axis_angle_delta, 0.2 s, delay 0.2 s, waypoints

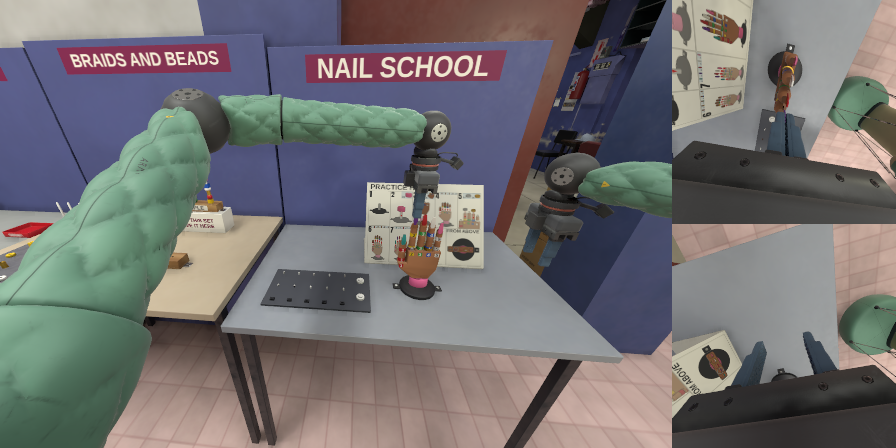R 811 -265 181, 0 0 -100, -97 -25 0, 53. L 784 37 262, 0 1 -100, -96 -28 0, 1. Camera 144 31 522, 84 32 -44, 35 -94 0

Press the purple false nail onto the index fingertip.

right position: 0.0 -0.1 0.0; rotation: -0.41 0.90 0.15 0.2
left position: 0.2 0.1 -1.7; rotation: -0.68 -0.47 -0.56 0.8; gripper: 0.0
